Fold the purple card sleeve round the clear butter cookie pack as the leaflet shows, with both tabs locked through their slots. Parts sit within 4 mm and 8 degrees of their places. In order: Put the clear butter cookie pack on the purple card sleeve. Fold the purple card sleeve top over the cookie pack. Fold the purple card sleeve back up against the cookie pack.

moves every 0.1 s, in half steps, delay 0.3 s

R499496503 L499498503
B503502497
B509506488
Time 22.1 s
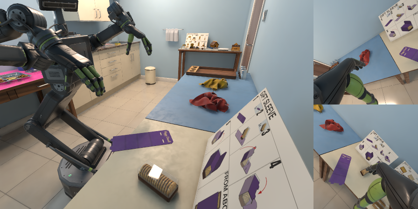C527 R441545365501600500599499485096t515488623i521606624m504606625r487607622l472604602e343514364 L474534466499600501401499514096t515512623i521394624m504394625r487393622l472396602e450496546

B518512475
B528518463
R507500505 B536523453
B543527444
B549530437
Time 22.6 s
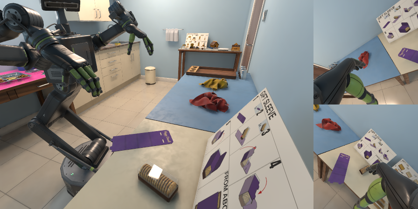C527 R439544363501600500598499480096t515488623i521606624m504606625r487607622l472604602e343514367 L478533462500600501402500520096t515512623i521394624m504394625r487393622l472396602e456496544

R502498499 B553532432
B555533429
B556533427
B554533429
L498498501 B551531433
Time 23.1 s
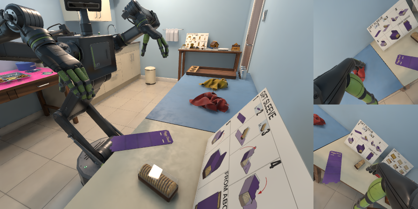C527 R436544359501600499591499458096t515488623i521606624m504606625r487607622l472604602e342514384 L497534447499600501409499542096t515512623i521394624m504394625r487393622l472396602e492496532

B547529439
B541526447
B534521455
B526516466
B516511478
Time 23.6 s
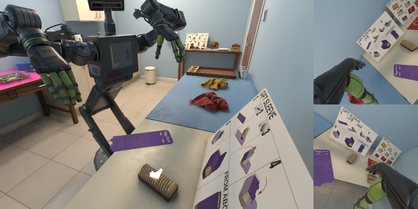C527 R431545355500600500577499436096t515488623i521606624m504606625r487607622l472604602e346514404 L512534424499600501423499564096t515512623i521394624m504394625r487393622l472396602e529496507

B507505490
hold
hold
hold
hold
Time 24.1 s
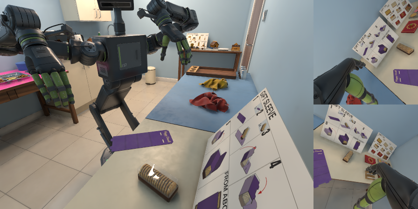C527 R428545354500600499571499429096t515488623i521606624m504606625r487607622l472604602e349514412 L515534415500600501429499571096t515512623i521394624m504394625r487393622l472396602e543496494

hold
hold
hold
hold
Re501506497
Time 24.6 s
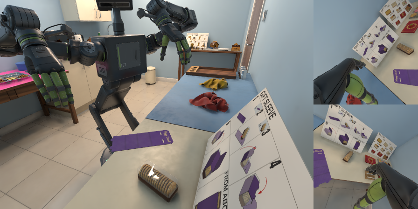C527 R428545354500600499571499429096t515488623i521606624m504606625r487607622l472604602e349514412 L515534415500600501429499570096t515512623i521394624m504394625r487393622l472396602e543496494

Re501526490
Re503538485
Re507538483
Re505528488
R502498504e505528488
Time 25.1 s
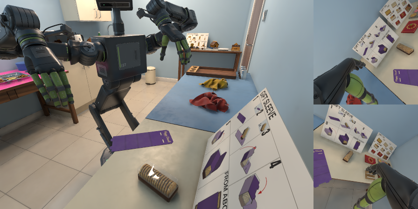C527 R428545354501600499571499429096t515488623i521606624m504606625r487607622l472604602e349516411 L515534415500600501429499570096t515512623i521394624m504394625r487393622l472396602e543496494

Re506522490
Re504518491
hold
Re502510495
hold
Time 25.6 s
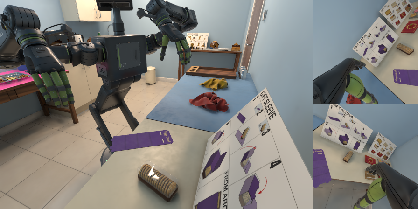C527 R428545354501600500570499429096t515488623i521606624m504606625r487607622l472604602e350525407 L515534415500600501429499570096t515512623i521394624m504394625r487393622l472396602e543496494

Re503510494
hold
Re504512495 Le498500496
R503498501t500504501i500496501m500495500r500495500l500497502
R513506486498508501500
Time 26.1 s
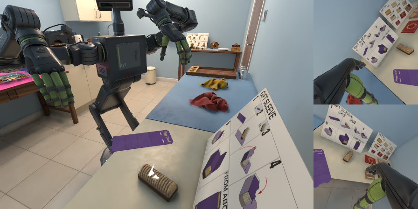C527 R428545354501600500571499429096t515488623i521606624m504606625r487607622l472604602e351528406 L515534415500600501429499570096t515512623i521394624m504394625r487393622l472396602e543496494

R526520468500520500500t500504501i500494501m500495500r500495500l500497502
R538530452500530500500t500504501i500498501m500499500r500496500l500497502
R544538442498536501500t500511502i500495501m500498500
R548540438498538501500t500503501i500499500m500499500r500499500
R548538438500538500500t500508501i500496500m500497500e560504459 Le498500496
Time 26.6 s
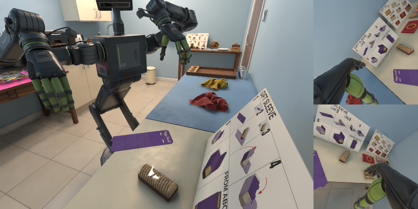C527 R432548349501600500563499422093t515492624i521600626m504601625r488601622l472601604e355530402 L515534415500600501429499570096t515512623i521394624m504394625r487393622l472396602e543496494

R547538440498538501500t500515501i500493501m500495500
R548538442497538499500t500517501i500492501m500495500 L500498504
R551540452497538499500t500490498i500504499m500501500
R556536465498538501500
R562534485498538501500
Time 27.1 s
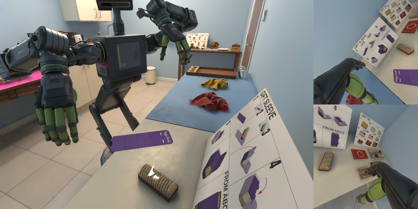C527 R445560331500600500532500405071t515509627i521592627m504596625r488599622l472598606e370531391 L515534415500600501429499571096t515512623i521394624m504394625r487393622l472396602e543496494

R567534502498538501500
R572534520498538501500
R576532532498536501500e586506487
R576532536498536501500e589500493
R576530536497538499500e595506499
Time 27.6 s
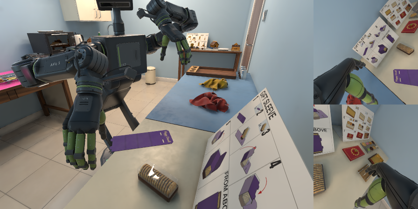C527 R462571325500600500496500400088t515496625i521598626m504598625r488599622l472598606e392535382 L515534415500600501429499570096t515512623i521394624m504394625r487393622l472396602e543496494

R575532534500538500500
R573536529500538500500
R570542517500536500500
R565546503500534500500
R552544495500530500500
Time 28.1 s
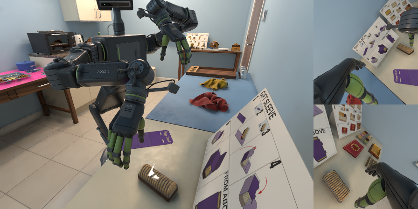C527 R483581333500600500460500408088t515495624i521598626m504598625r488599622l472598606e417537381 L515534415500600501429499570096t515512623i521394624m504394625r487393622l472396602e543496494

R537534493497522499500
R519518497497512499500
hold
hold
hold
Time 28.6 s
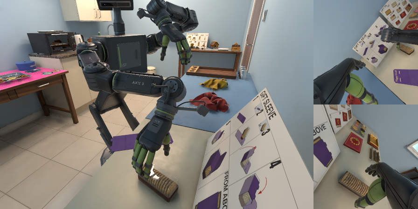C527 R498592333500600501437500422088t515495624i521598626m504598625r488599622l472598606e445542389 L515534415500600501429499570096t515512623i521394624m504394625r487393622l472396602e543496494

hold
hold
R500496504
R498494505
R498494505
hold
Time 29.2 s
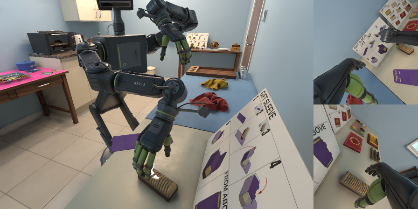C527 R498593333500600500437500423088t515495624i521598626m504598625r488599622l472598606e446542390 L515534415500600501429499571096t515512623i521394624m504394625r487393622l472396602e543496494

hold
R498508496500502500500t500504500i500496500m500495500r500496500l500496502
R497522490t500505500r500495500l500495502
R496532493i500496500m500495500r500495500
R497534499t500504500i500496500m500496500r500495500
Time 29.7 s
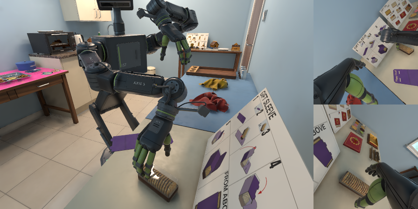C527 R498593333500600500437500423088t515495624i521598626m504598625r488599622l472597606e446542390 L515534415500600501429499570096t515512623i521394624m504394625r487393622l472396602e543496494

R499534503t500504500i500499500m500499500r500497500
R500530504t500514501i500494501m500496500
R499516503t500504500i500498500m500498500
R499502503t500510500i500494500m500496500
Rt500494499i500502499m500501500
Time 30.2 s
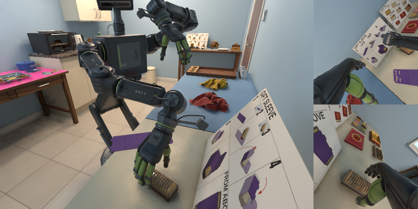C527 R497602331500600501436500423073t515503625i521592626m504591625r488591622l472593608e448546392 L515534415500600501429499570096t515512623i521394624m504394625r487393622l472396602e543496494

hold
hold
hold
Lt517491502i501493497m500497500
Lt548461497i502480490m500484497r499493498l499498499
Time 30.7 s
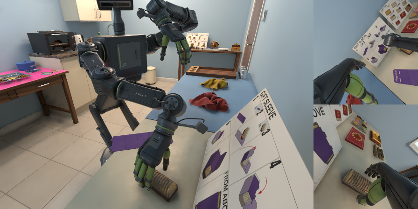C527 R497604331500600500436500423070t515505624i521590625m504590625r488591622l472593608e449547393 L515534415500600501429499570096t515512623i521394624m504394625r487393622l472396602e543496494

Lt558432479i504471482m500471491r498479491l496494496
Lt535414459i505470476m500463482r497474486l492488490
Lt496424456i503482483m500472481r496474481l491486488
Lt481453472l492487487
Lt485480487i501497496r499494495l496495495
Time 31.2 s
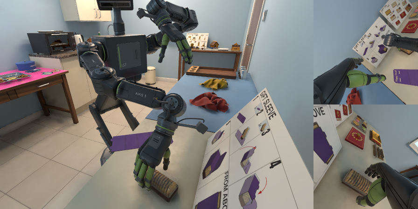C527 R497604331500600500436500423072t515504624i521590625m504590625r488591622l472593608e449547393 L515534415500600501429499570076t573460612i524370611m504369619r486378616l469392600e543496494

Lt491495499i501502502m501507507r500501502l499498497
Lt494506510i502508507m501547524r501523515l501509507
Lt488514516i503516512m501596505r504577514l506545517
Lt480519515i502522514m501597456r507598474l514577495
Lt479515509m501555438r506570442l515568459
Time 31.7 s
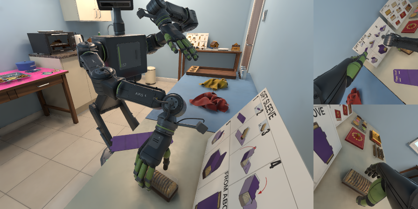C527 R497604331500600500436500423072t515504624i521590625m504590625r488591622l472593608e449547393 L515534415500600501429499570025t559399577i527363605m504355610r483360603l461380589e543496494

Lt486507503r503524448l517530455
Lt495503500i500502500r500501477l505504475
Lt499503500i500499499m500500496l499500491
Rt500507500i500493500m500494500r500494500l500493501 Lt500501499i500499498r500500498
Rt500513500i500487500m500488500r500488500l500484501 L499504503500502500500t500502500i501497498r500499499l500499497
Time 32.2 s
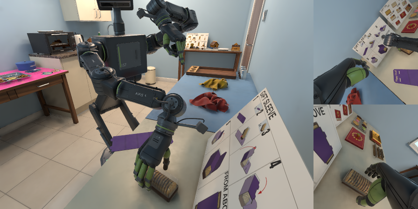C527 R497604331500600500436500423072t515504624i521590625m504590625r488591622l472593608e449547393 L515534415500600501429499570000t533419595i528391623m506460566r490463562l478463561e543496494

Rt500513500i500487500m500488500r500488500l500486501 L500512500499506503500t499501500
Rt500505500i500494500l500497500 L500516500499506503500
Rt500503500i500499500m500501500r500496500l501500500 L501516502499506503500
R498496505t501510499i500497500m500501500 L498514501499506503500
Rt501517497i500494499m500499499 L500514500500506500500
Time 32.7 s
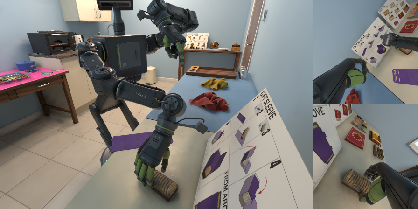C527 R497604331500600500436500423050t515514624i521579625m504579625r488579622l472578609e449547393 L515536415499600501431498572000t533422594i529390622m506460564r490462559l478462555e544497494

Rt500515498i500493499r500497499 L500516500500508500500
R499492503t500517497i500489498m500494499l500496500 L500520500499508503500
R499470503 L500522500499510503500
R498448505500498500500i500489499l500499500 L500522500499510503500
R495450512500486500500t499517497e465474478 L500524500499510503500
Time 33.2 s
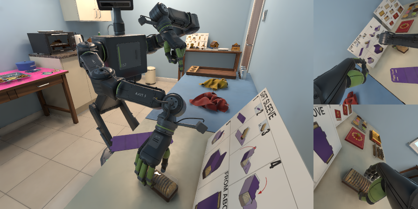C527 R497604331500600500436500423048t516517624i521579625m504580625r488578622l473578609e448547392 L515541414497600501436497577000t532422594i529390622m506460564r490462559l478462555e546500494

R494462519500472500500e446484472 L497524499499510503500
R492472523500464500500e442494472 L497524499499510503500
R493476524500462500500 L499522498499510503500
R494482526500464500500 L501524497499508503500
R494486531502464499500 L502524499499508503500
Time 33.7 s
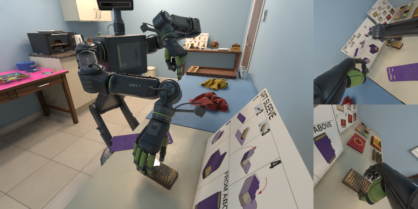C527 R497594334500600500448500415047t516516624i521578625m504578625r487578621l473577609e441543388 L515548413495600501444496582000t532422594i529390622m506460564r490462559l478462555e549505495

R492494532502464499500 L500524500497510504500
R492496532500464500500 L500524500498510505500
R493496533500464500500 L499524498499510503500
R491496534500464500500 L501524497499510503500
R490498533502464499500 L500522500499510503500
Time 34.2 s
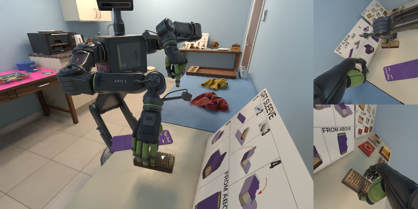C527 R495591341500600500481500402047t516516624i521578625m504578625r487578621l473577609e425542383 L514555412492600501451495587000t532422594i529390622m506460564r490462559l478462555e551511496

R492498532502464499500e461494496 L500522500499510503500
R492496532500464500500 L499524498499510503500
R492496532500464500500t498517497 L501524497499510503500
R493498533500464500500 L501524497499510503500
R493496533500464500500 L500524500499508503500
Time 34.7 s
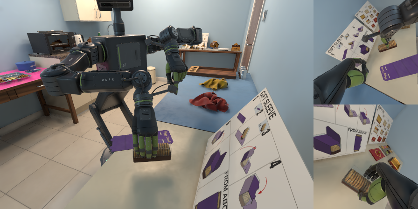C527 R493591349500600500516500401047t516516624i521578625m504578625r487578621l473577609e413542381 L514562411489599502460494592000t532422594i529390622m506460564r490462559l478462555e553516496

R492496532502464499500 L500524500499508503500
R492496532502466499500 L500524500499510503500
R492496532500466500500 L501524497499510503500
R492496532500464500500 L501524497499510503500
R492498532500464500500 L499524498499510503500
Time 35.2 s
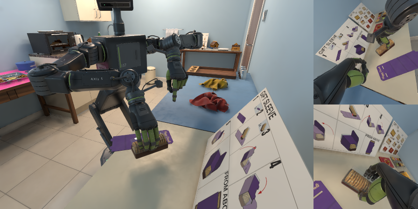C527 R491591358500600500549500413047t515516624i521578625m504578625r487578621l473577609e402542381 L514569410487599503469493595000t532422594i529390622m506460564r490462559l478462555e554522497

R492498532500464500500 L499524498500510504500
R493496533502464499500e477488503 L500522500499510503500
R492496532502464499500 L500522500497508504500
R492496532500464500500 L499522498499508503500
R493496533500464500500 L499524498499510503500
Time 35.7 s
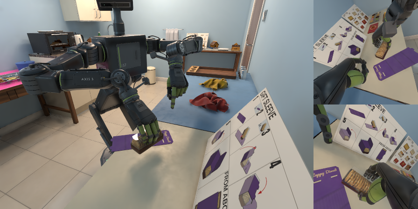C527 R489591366500600500575500434047t515516624i521578625m504578625r487578621l473577609e394542383 L514577408484599504479492597000t532422594i529390622m506460564r490462559l478462555e555527497

R492496532500464500500 L499522498499510503500
R492496532502464499500 L500522500499508503500
R492496532502464499500 L499522498499508503500
R491498534500464500500 L499520498499508503500
R493498533500464500500 L500516500499508503500
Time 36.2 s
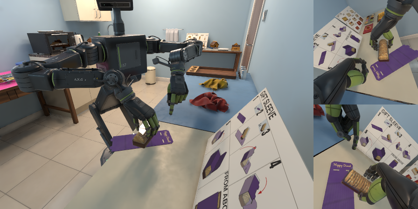C527 R487591374500600500593500464047t515516624i521578625m504578625r487578621l473577609e388540384 L514584407482598505488492599000t532422594i529390622m506460564r490462559l478462555e555532497

R494500531500464500500 L500512500498506501500
R492506527500466500500 L500510500498504501500
R493510524500466500500 L500510500501504502500
R495510521501472502500 L500510500501504502500
R497510515501480502500 L500510500498504501500
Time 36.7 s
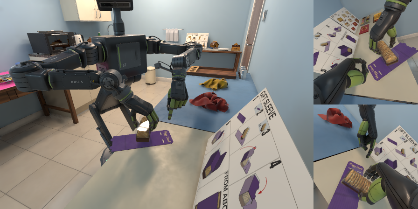C527 R485591382500600500600500498047t515516624i521578625m504578625r487578621l473577609e385540385 L514589406480598506495493600000t532422594i529390622m506460564r490462559l478462555e555536497

R498504508500488500500 L501506502498504501500
hold
hold
hold
hold
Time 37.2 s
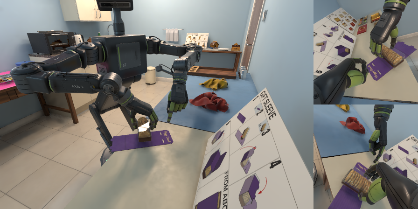C527 R484594386500600500598500518047t515516624i521578625m504578625r487578621l473577609e386541385 L514592406479598507498493600000t532422594i529390622m506460564r490462559l478462555e555539497

hold
L498496505
L499496507
L500496504
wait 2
R499516503
R498532501
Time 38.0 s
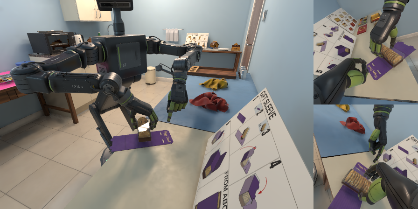C527 R484594386500600500598500518047t515516624i521578625m504578625r487578621l473577609e386541385 L513591406479598507498493600000t532422594i529390622m506460564r490462559l478462555e555539497

R498532501
R501522502
R501518502e506502499
R499516503e506500499
R499508503
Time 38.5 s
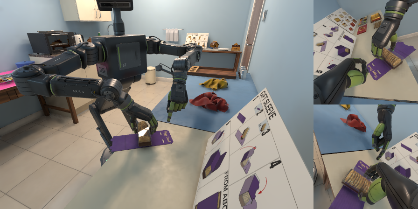C527 R483600386500600500598500518047t515516624i521578625m504578625r487578621l473577609e386543385 L513591406479598507498493600000t532422594i529390622m506460564r490462559l478462555e555539497

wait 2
R499502503t500509499i500495500m500498500r500499500
Rt501500500i500499500m500499500r500499500
Rt500498500i500502500m500502500r500502500l500502500
Rt500496500i500504500m500504500r500505500l500505500
R499500503t500490500i500511500m500511500r500511500l500512500
Rt500491500i500509500m500508500r500509500l500511499
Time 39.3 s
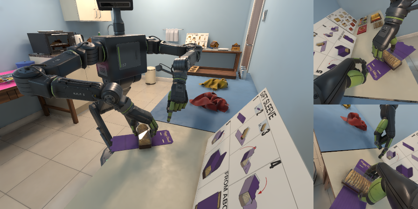C527 R484603385500600500598500518049t515515624i521578626m504578625r487578621l473577609e386543385 L513591406479598507498493600000t532422594i529390622m506460564r490462559l478462555e555539497

Rt500495500i500505500r500505500l500506499
hold
Ri500499500
hold
R499480503
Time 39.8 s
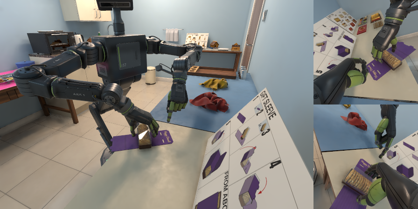C527 R483604385500600500598500518069t515505624i521589626m504588625r487589621l473589609e386544385 L513591406479598507498493600000t532422594i529390622m506460564r490462559l478462555e555539497

R499452503
R487436498499498498500
R462438489499490494500
R436454478498484488500
R413478470497478486500
R402496466496476484500
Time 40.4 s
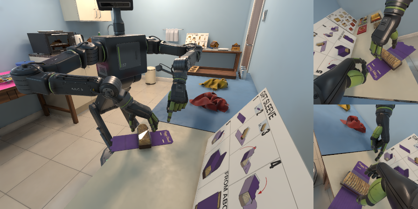C527 R482595385500600499598500518068t515505624i521588626m504588625r487589621l473589609e384541385 L513591406479598507498493600000t532422594i529390622m506460564r490462559l478462555e555539497

R403502464496476484500
R408510464496476484500 L487498500
R414526467496476484500 L461498496
R421546472498476483500 L436498491
R428562475499476485500 L419498489
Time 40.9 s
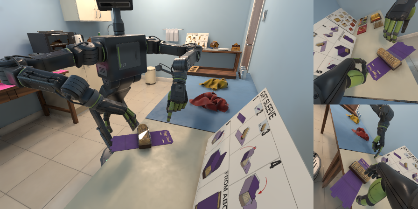C527 R459590377514599497592488538068t515505624i521588626m504588625r487589621l473589609e364536395 L513591406479598507498493600000t532422594i529390622m506460564r490462559l478462555e555539497

R440564478498478488500 L421496488
R456552485499484489500 L436496491
R473532492498490492500 L460498497
R490512499 L485498501
hold
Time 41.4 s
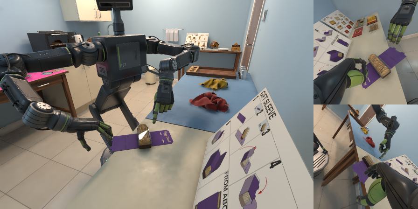C527 R439603369529596500579476557068t515505624i521588626m504588625r487589621l473589609e358535399 L496591403479598507498493600000t532422594i529390622m506460564r490462559l478462555e549538489

hold
L499498503
Rt505503501i500504499m500501500
Rt530518500i501518496m500511501r500504500l499503499
Rt551543487i503533489m500532498r499515499l497507498
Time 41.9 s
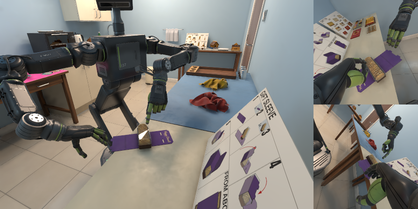C527 R435608367532595500575474560068t515505624i521588626m504588625r487589621l473589609e359536399 L491591403479598507498493600000t532422594i529390622m506460564r490462559l478462555e547538486

Rt548565469i504541480m500551486r497534493l492520490
Rt517572456i504530482m501545481r496547479l489530479
Rt489557462i502516488m501525484r496536479l490526480
R499498503t482532477i501509492m500510491r498517486l495514487
Rt488511493i501504496m500503497
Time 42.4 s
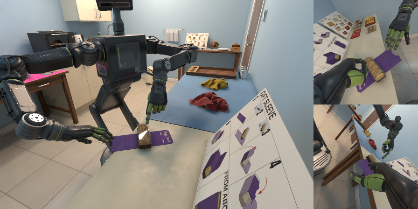C527 R435608367532595500575474560057t574559604i525629610m504633618r485617618l468602604e359536399 L491591403479598507498493600000t532422594i529390622m506460564r490462559l478462555e547538486

Rt496497506i502494505m500476515r500491508l499500499
Rt494488514i503486512m500420515r503451522l502477514
Rt486482517i502475518m501397475r506406500l511435510
Rt477482512i501480513m501427440r507411451l517421475
Rt483488506r505454441l511449453
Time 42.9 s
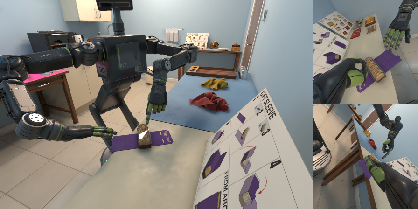C527 R435608367532595500575474560019t557600579i527636604m504632618r483635606l461618591e359536399 L491591403479598507498493600000t532422594i529390622m506460564r490462559l478462555e547538486

Rt491494502i500493503r501491465l507486460
Rm500501494r500500492l502501483
Rt500498501r500500495
R501506502500498500500t500498500m500500499l501500498 L497508504
R502520499500496500500r500500498 L495526507500498500500
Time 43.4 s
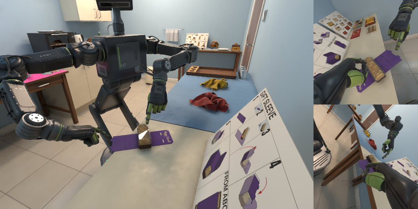C527 R435608367532595500575474560000t533580594i529612621m505540565r490537563l477537558e359536399 L491591403479598507498493600000t532422594i529390622m506460564r490462559l478462555e547538486

R504530498r500500499 L494534510
R504532500500498500500 L497528506
R505532502 L500520504
R506530503 L500518504
R504520503 L499512503
